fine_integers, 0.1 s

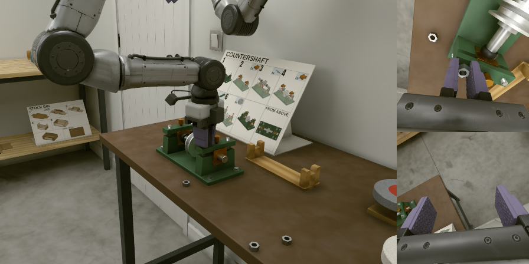R 593 -162 454, 25 72 -64, 94 -34 -1, 94. L 25 85 106, 0 0 -100, 24 -97 0, 16. Base. Camera -651 594 437, 76 -55 -34, -58 -81 2
59276,-16247,45442,-20257,-14180,-9349,9400,2497,8455,10586,31167,3873,-22,1611,0,0,0

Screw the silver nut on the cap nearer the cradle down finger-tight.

59278,-16197,45461,-20249,-14175,-9349,9400,2528,8496,10586,31151,-4034,-29,12,5,1,0
